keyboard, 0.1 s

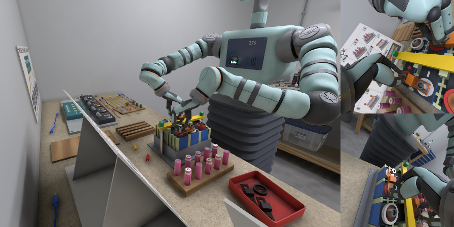R 25 254 668, 1 100 0, 100 -1 10, 5, tips 12 28 104, 13 54 105, 5 37 62. L 42 255 551, 0 100 0, 99 0 10, 5, tips 12 -27 105, 13 -51 105, 5 -37 62. Base. Camera 378, 1 34 94, 100 -2 0

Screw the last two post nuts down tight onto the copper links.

R> x5 thumb 0 7 -1 index 1 -7 -1 middle 0 0 -1 L> x5 thumb 1 -7 -2 index 1 6 -1 middle 0 0 -2
